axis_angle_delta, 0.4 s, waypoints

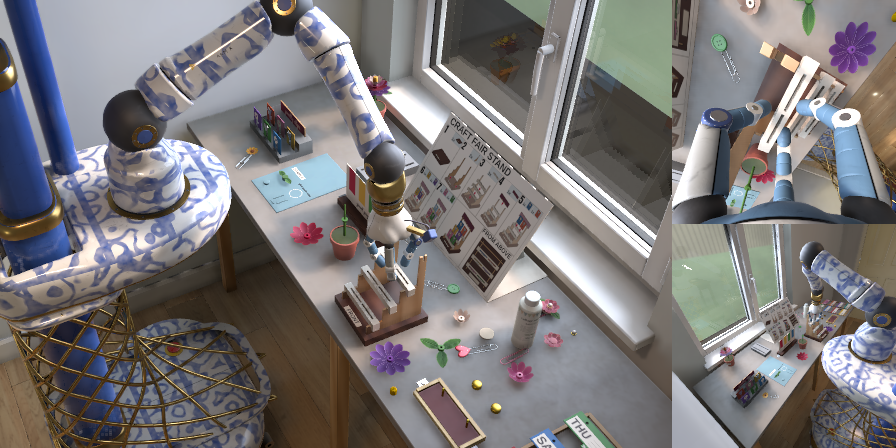R 444 -289 123, 6 -10 -99, -100 7 -7, 34, tips 0 -25 146, 22 12 147, -22 12 147. Base. Camera -213 -1244 1320, 35 64 -69, 88 -48 0

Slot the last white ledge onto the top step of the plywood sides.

position: 0.2 0.0 0.0; rotation: 0.05 -0.36 -0.93 0.1; gripper: 3.3; thumb: 0.0 -0.1 0.0; index: 0.0 0.0 0.0; middle: 0.1 -0.3 -0.1
base: 0.0 0.0 0.0
